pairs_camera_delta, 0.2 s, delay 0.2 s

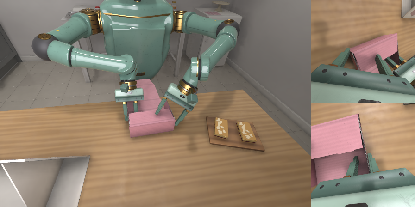R -103 58 635, 4 98 20, -97 9 -22, 28. L 46 51 581, -47 79 40, -87 -50 -4, 76. Base. Camera 491, 5 -74 -67

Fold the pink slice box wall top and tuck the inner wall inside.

R: position x=+0 y=+4 z=+5 rotation rx=+0.6 ry=-0.5 rz=+0.3 grip=+1 | L: position x=-3 y=+7 z=+5 rotation rx=+2.1 ry=+4.0 rz=-2.4 grip=-5 | base forward=+0 left=+0 turn_left=+0.0
